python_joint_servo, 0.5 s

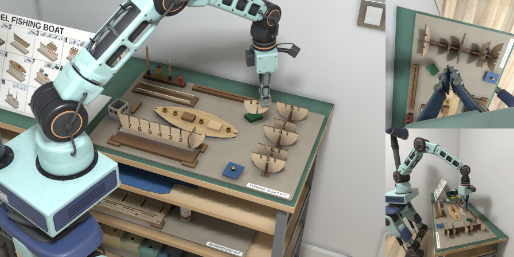R joints 22 44 8 80 -10 53 34, 607 -188 948, 7 -5 -100, -71 -71 -1, 3. Torso joints 379. Camera -630 -931 2017, 60 49 -64, 64 -77 0
arm.servo_j([0.392, 0.766, 0.146, 1.388, -0.169, 0.920, 0.595])
arm.gripper.move(0.003)
torso.move(0.379)

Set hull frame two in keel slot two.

arm.servo_j([0.449, 0.570, 0.248, 1.722, -0.205, 0.796, 0.325])
arm.gripper.move(0.000)
